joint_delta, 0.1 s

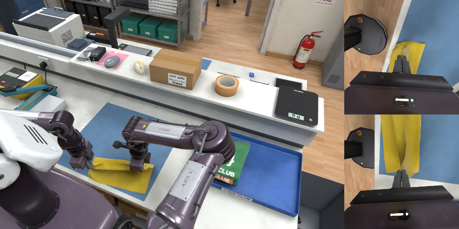R joints 104 12 -113 103 -61 6 76, 421 26 103, 4 10 -99, 96 26 7, 2. L joints 102 69 -118 132 -69 -12 -104, 355 243 79, 10 -5 -99, 96 28 8, 2. Torso joints 786. Base. Camera -15 -320 975, 64 28 -72, 40 -92 -1

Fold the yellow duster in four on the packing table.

R501500500489499506491498 L532504526493460549488498 B500500500
